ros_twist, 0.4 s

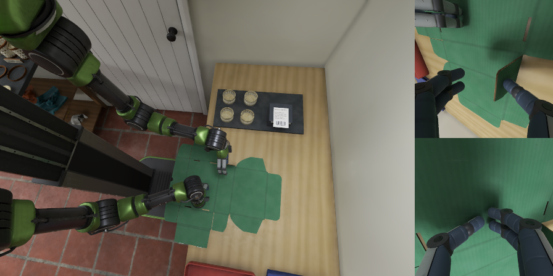R 445 -37 818, 8 34 -94, -2 94 34, 5, tips 0 -8 141, 12 14 146, -12 14 146. L 534 89 889, 16 -53 -83, 10 85 -52, 60, tips 0 39 146, 12 -37 147, -12 -37 147. Base. Camera 565 -126 1881, -13 33 -93, 99 15 -9

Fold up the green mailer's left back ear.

right_twist: {linear: {x: 0.000, y: 0.000, z: 0.000}, angular: {x: 0.00, y: 0.00, z: 0.00}}
right_gripper: {position: 0.031}
right_thumb: {thumb_x: 0.000, thumb_y: -0.018, thumb_z: 0.004}
right_index: {index_x: 0.000, index_y: 0.000, index_z: 0.000}
right_middle: {middle_x: 0.000, middle_y: 0.000, middle_z: 0.000}
left_twist: {linear: {x: 0.001, y: -0.104, z: -0.094}, angular: {x: 0.07, y: 0.06, z: 0.01}}
left_gripper: {position: 0.059}
left_thumb: {thumb_x: 0.000, thumb_y: -0.001, thumb_z: -0.002}
left_index: {index_x: 0.000, index_y: 0.000, index_z: 0.000}
left_middle: {middle_x: 0.000, middle_y: 0.000, middle_z: 0.000}
cmd_vel: {linear: {x: 0.000, y: 0.000}, angular: {z: 0.000}}
